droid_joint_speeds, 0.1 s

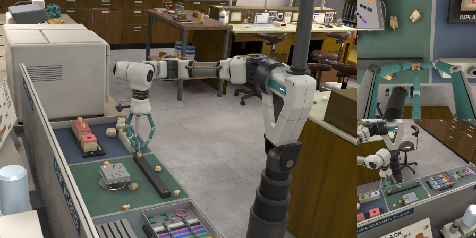R joints 82 40 -70 92 -99 102 -17, 554 -145 62, 0 0 -100, -41 -91 0, 25, tips 0 -19 200, 16 9 200, -16 9 199. Torso joints 313. Base. Camera 925 1221 784, -33 -86 -39, -94 33 8

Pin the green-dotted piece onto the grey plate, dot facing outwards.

[0.00, -0.01, 0.00, 0.00, 0.00, 0.00, 0.01, 0.86, 0.000, 0.000, 0.000, 0.000, 0.000, 0.000, 0.000, 0.000, 0.000, 0.000, 0.000, 0.000, 0.00]
